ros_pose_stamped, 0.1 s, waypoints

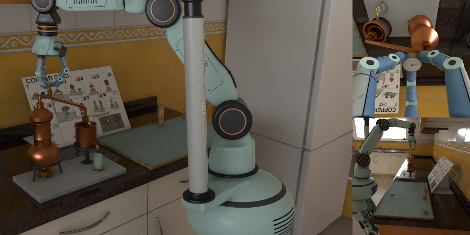R 428 358 324, 4 1 -100, 51 86 3, 27, tips 0 -20 146, 19 12 146, -18 11 146. Base. Camera -725 958 630, 67 -68 -31, -70 -71 3
pose: {position: {x: 0.4283, y: 0.3582, z: 0.3245}, orientation: {x: 0.267, y: 0.964, z: 0.011, w: 0.016}}
gripper: {position: 0.0269}
thumb: {thumb_x: 0.0000, thumb_y: -0.0203, thumb_z: 0.1463}
index: {index_x: 0.0193, index_y: 0.0116, index_z: 0.1461}
middle: {middle_x: -0.0185, middle_y: 0.0109, middle_z: 0.1458}
base: {forward: 0.0000, left: 0.0000, turn_left: 0.000}

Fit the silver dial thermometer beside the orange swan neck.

pose: {position: {x: 0.4280, y: 0.3581, z: 0.3242}, orientation: {x: 0.267, y: 0.964, z: 0.011, w: 0.013}}
gripper: {position: 0.0122}
thumb: {thumb_x: 0.0000, thumb_y: -0.0147, thumb_z: 0.1443}
index: {index_x: 0.0119, index_y: 0.0066, index_z: 0.1426}
middle: {middle_x: -0.0128, middle_y: 0.0078, middle_z: 0.1438}
base: {forward: 0.0003, left: 0.0003, turn_left: 0.000}
